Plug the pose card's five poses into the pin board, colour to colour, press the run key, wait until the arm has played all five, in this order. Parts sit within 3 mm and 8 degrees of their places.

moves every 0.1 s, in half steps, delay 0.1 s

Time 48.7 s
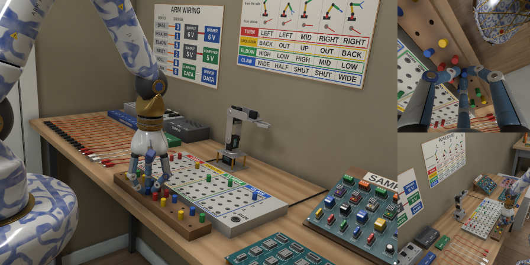C517 R475598452500600500407500536013t500485646i512507647m487507646e437469425

Rt500504501i495498500m504498501
Ri497498499m504498500
R500498500t500501499i496497498m503498498
R500486500t500506496i490494494m509495494
R500472500t500509494i487493492m512493492
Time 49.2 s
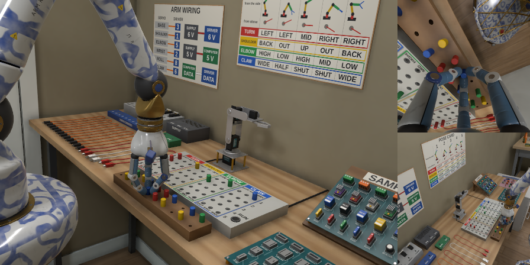C517 R475597452500600500407500536009t500487647i511506647m489506646e436468424

R498454501m511494494
R503444501t500508496
R523450499m511494494
R551468499t500509495i486492491m513493492
R581486503t500508496i488493493m511494493
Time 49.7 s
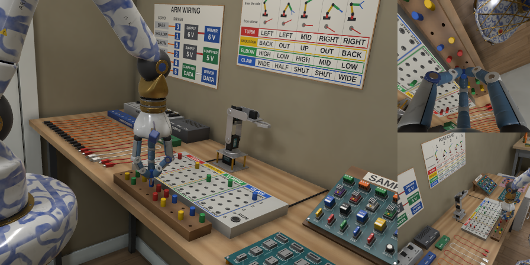C517 R482585452500600500407500536007t500488646i510506646m490506646e432465419

R600496502m510494494
R608500501m511494494
R610500500
R608502503t500509495i486493492m513493492
R608502503t500511494i485492490m514492491e560544522
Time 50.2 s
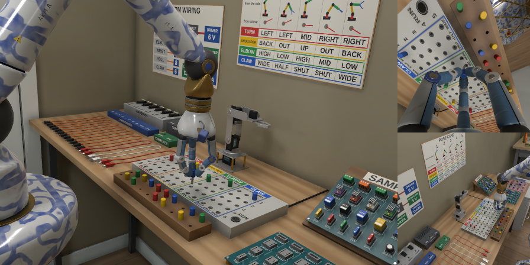C517 R507585452499600500407499536007t500488646i510506646m490506646e448474424

R608504503i484491490m515492491
R604510502
R578528502
R548540501
R522528500
